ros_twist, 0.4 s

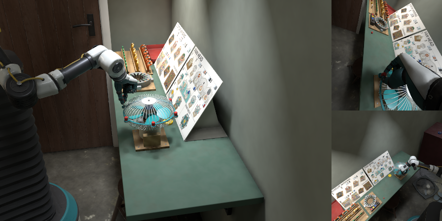R 449 -430 175, -3 -3 -100, 80 60 -4, 2, tips 15 34 124, 16 58 126, 6 44 64, -10 42 57, -22 41 52. Base. Camera -88 -1585 848, 47 73 -50, 84 -54 -1

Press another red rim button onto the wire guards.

twist: {linear: {x: 0.000, y: -0.001, z: -0.007}, angular: {x: -0.01, y: 0.02, z: 0.00}}
gripper: {position: 0.000}
thumb: {thumb_x: 0.000, thumb_y: 0.000, thumb_z: 0.000}
index: {index_x: 0.000, index_y: 0.000, index_z: 0.000}
middle: {middle_x: 0.000, middle_y: 0.000, middle_z: 0.000}
ring: {ring_x: 0.000, ring_y: 0.000, ring_z: 0.000}
little: {little_x: 0.000, little_y: -0.003, little_z: 0.001}
cmd_vel: {linear: {x: 0.000, y: 0.000}, angular: {z: 0.000}}
